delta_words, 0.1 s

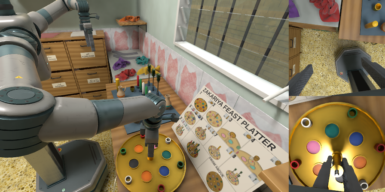R 28 561 378, -1 100 0, -7 0 -100, 25. L -399 308 1081, 0 100 0, 51 0 -86, 128. Base. Camera 633, 0 57 82, 100 0 0

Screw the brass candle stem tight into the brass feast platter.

R down 10 tipaway 0 close 25 L right 0 tipaway 0 B500500500
